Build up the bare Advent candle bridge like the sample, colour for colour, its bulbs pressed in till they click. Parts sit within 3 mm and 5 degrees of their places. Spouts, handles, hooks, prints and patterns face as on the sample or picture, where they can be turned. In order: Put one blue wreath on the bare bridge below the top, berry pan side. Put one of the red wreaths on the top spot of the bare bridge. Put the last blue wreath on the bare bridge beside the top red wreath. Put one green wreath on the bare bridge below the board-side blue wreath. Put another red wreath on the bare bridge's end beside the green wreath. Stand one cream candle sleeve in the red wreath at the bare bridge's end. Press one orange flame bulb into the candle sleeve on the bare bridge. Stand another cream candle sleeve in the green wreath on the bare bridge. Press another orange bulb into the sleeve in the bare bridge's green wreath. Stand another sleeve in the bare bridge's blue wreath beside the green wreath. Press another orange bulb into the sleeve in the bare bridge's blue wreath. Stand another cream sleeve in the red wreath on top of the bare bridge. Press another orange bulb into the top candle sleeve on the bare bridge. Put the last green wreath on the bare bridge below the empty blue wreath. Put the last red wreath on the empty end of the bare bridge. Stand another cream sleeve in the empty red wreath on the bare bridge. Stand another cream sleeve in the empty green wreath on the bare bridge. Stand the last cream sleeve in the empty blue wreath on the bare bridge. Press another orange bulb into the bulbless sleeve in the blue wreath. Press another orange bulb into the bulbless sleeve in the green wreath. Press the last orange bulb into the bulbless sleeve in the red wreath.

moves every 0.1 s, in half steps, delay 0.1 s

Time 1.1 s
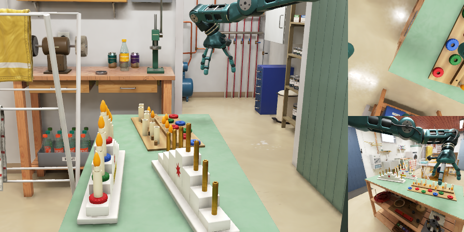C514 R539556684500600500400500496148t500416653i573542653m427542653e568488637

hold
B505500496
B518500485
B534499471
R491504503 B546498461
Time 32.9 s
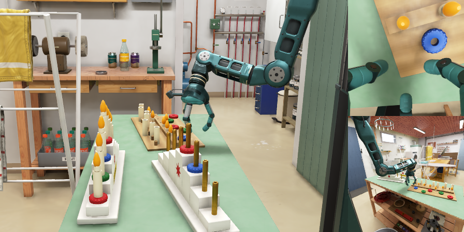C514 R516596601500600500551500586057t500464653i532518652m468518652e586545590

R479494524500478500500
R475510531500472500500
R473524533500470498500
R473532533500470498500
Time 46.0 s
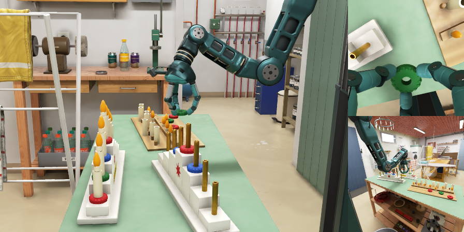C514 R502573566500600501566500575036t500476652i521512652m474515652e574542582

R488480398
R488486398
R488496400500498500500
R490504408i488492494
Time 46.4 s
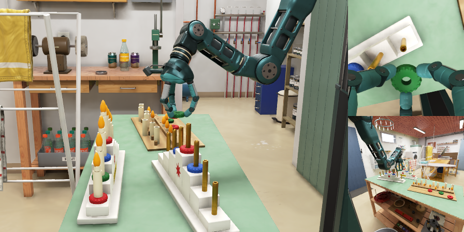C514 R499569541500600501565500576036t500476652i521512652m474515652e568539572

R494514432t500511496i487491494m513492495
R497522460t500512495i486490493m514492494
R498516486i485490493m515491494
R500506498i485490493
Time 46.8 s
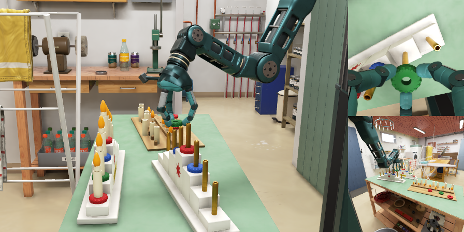C514 R498572531500600501565499576036t500476652i521512652m474515652e566538568

Ri485490493
Ri485490492
Ri485490492
R498504500502500504500i485489492
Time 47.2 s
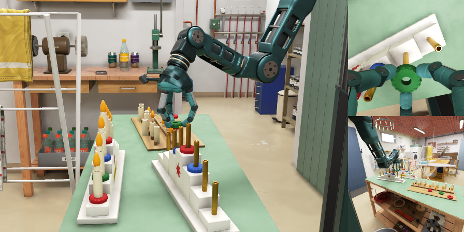C514 R498573531500600500565500576036t500476652i521512652m474515652e567538568

R498510500504500506500i485489493
R498516500i485489493
R500520502i486489493
R500528502502500502500i485489492
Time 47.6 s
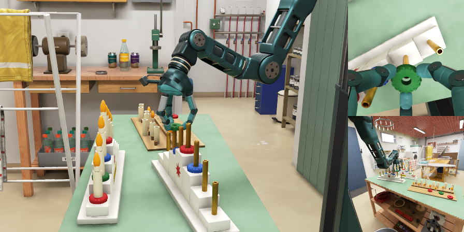C514 R498576531497600502565500576036t500476652i521512652m474515652e568539568

R500534500i485489492
R500542498506500502500i485489492
R502548498508500502500i486489492
R502552498508500502500i486489492
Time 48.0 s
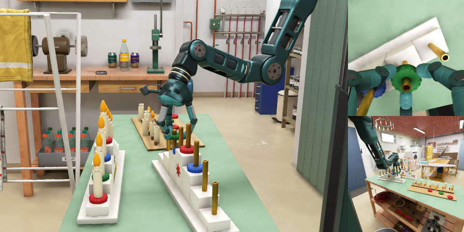C514 R498584531496600506565498576036t500476652i521512652m474515652e570540568

R500550498506500504500i486489492
R500540500504498502500i486489492
R502528500t500513495i485489492m516491494
R500514500500500500500i485488492
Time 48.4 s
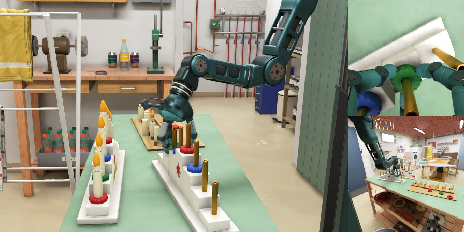C514 R498593531495599509565496576036t500476652i521512652m474515652e571540568

R500506500i485488491m516491493
Rt500514494i484488491m517490493
Ri484487491
Rt500511496i488490494m513493495
Rt500504499i496497498m505497499
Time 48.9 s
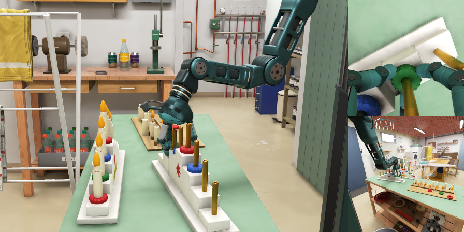C514 R498594531495599509565496576035t500476652i521512652m474515652e571540568

R500498500t500499500i501500500m499500500
R500476500t500499500m499501500
R500446500t500498500i501501500m498501500
R500416504500502500500t500498500i502501500m498501500
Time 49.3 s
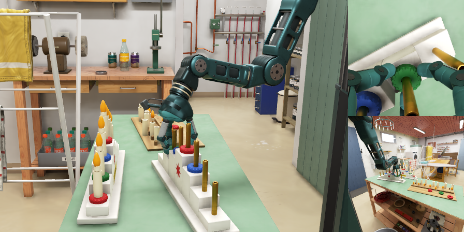C514 R498590531495599509565496576039t500474653i523513652m472516652e571540568

R500398512t500493500i505503500m496503500
R499394526500506500500t500490500i508505500m494504500
R499400544500512500500m496502500
R498418570500518498500m499501500
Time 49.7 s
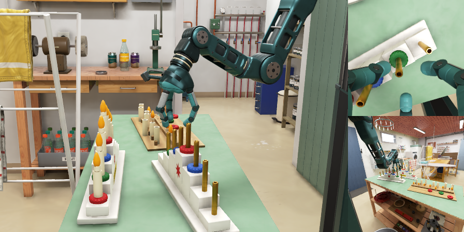C514 R498567536494599509568497573056t500465653i530517652m467519652e567538568

R498438590500524498500m501499500
R497458604498528498500
R497474610498528498500
R497486614500528498500
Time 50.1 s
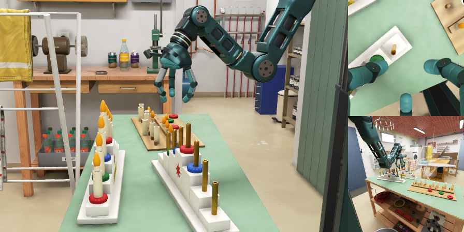C514 R497558554497600508579498561057t500463653i532518652m468519652e565538572

R499494612500530498500
R499500612498530498500
R497504614498530500500
R497506614500528500500
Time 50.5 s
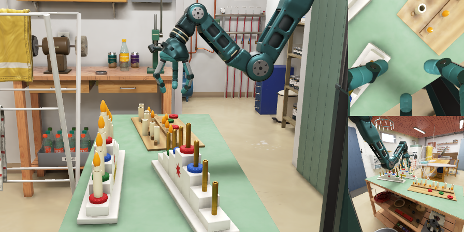C514 R497556578499600507591498542057t500463653i532518652m468519652e565539581

R499508614500528500500
R499508614500530500500
R497510612500530500500
R497512612500528500500
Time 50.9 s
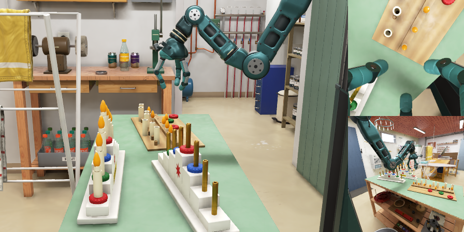C514 R497558603501600506598498522057t500463653i532518652m468519652e566539590

R497514612500528500500
R499514612498530502500
R499514612498530502500
R499514612500528502500
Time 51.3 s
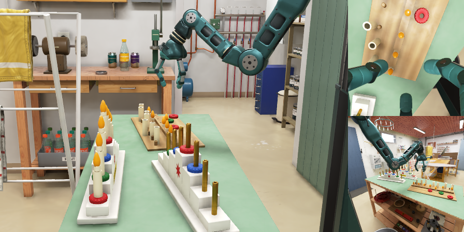C514 R497561626501600503600499500057t500463653i532518652m468519652e565537599

R499516612500528500500
R497516612500528500500
R497518612500530502500
R499518612500530502500
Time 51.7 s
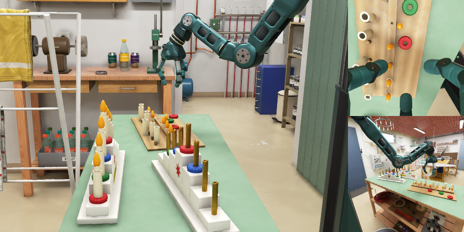C514 R496565653502600502597499477057t500463653i532518652m468519652e562531612

R499518612500528502500
R499520612500528502500
R499522610500528502500
R497522608500528502500
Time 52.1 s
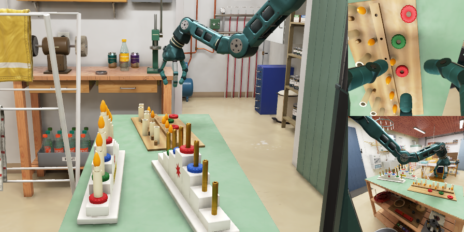C514 R496569674502600500591499459057t500463653i532518652m468519652e559525621

R496524600502526502500
R498526572502520502500
R499526542502512502500
R498518518
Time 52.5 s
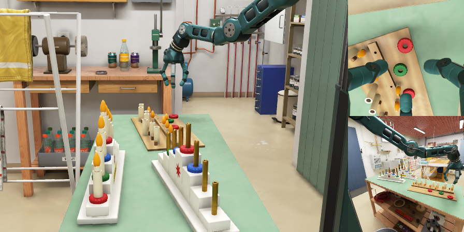C514 R496574693501600499583499444057t500463653i532518652m468518652e555512634

hold
R498500498
hold
hold
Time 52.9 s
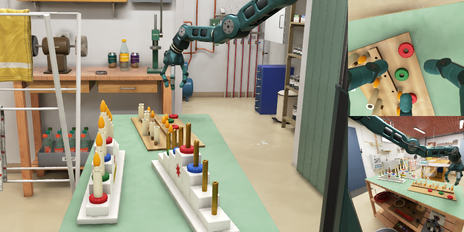C514 R496576694500600500583500444057t500463653i532518652m468518652e554509636

hold
R500504500
R500514498e500516500
R500528500e500532500
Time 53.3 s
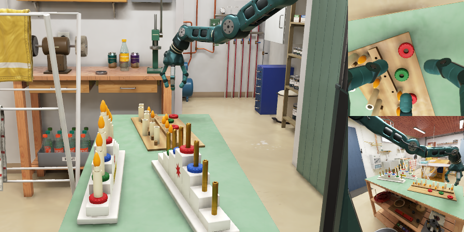C514 R496577694500600500583500444057t500463653i532518652m468518652e554510636

R500542500e500544500
R500550500e500542502
R500552500e500538502
R500546500e500538502
